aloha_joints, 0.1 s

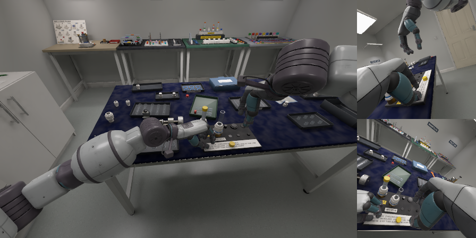R joints 145 66 -105 133 61 -82 85, 644 -259 173, 1 1 -100, 96 -28 1, 44, tips 21 26 153, 34 90 155, 9 90 155. L joints 80 35 -60 115 69 -33 0, 638 -141 36, 5 -58 -81, -41 73 -55, 0, tips 21 -43 153, 24 -73 155, 9 -54 93. Torso joints 297. Base. Head -1 40. Camera 255 -3 497, 76 -2 -64, -2 -100 0
[1.389, 0.614, -1.047, 2.002, 1.200, -0.580, -0.008, 0.00, 0.021, -0.043, 0.153, 0.024, -0.073, 0.155, 0.009, -0.054, 0.093, 2.528, 1.155, -1.827, 2.317, 1.060, -1.433, 1.485, 0.37, 0.021, 0.026, 0.153, 0.034, 0.090, 0.155, 0.009, 0.090, 0.155, 0.297, 0.000, 0.000, 0.000, -0.023, 0.703]

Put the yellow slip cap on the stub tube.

[1.384, 0.612, -1.053, 1.992, 1.203, -0.577, -0.016, 0.16, 0.018, -0.024, 0.156, 0.024, -0.074, 0.155, 0.009, -0.054, 0.093, 2.474, 1.179, -1.884, 2.338, 0.968, -1.389, 1.517, 0.37, 0.021, 0.026, 0.154, 0.033, 0.090, 0.155, 0.009, 0.090, 0.155, 0.296, 0.000, 0.000, 0.000, -0.026, 0.704]
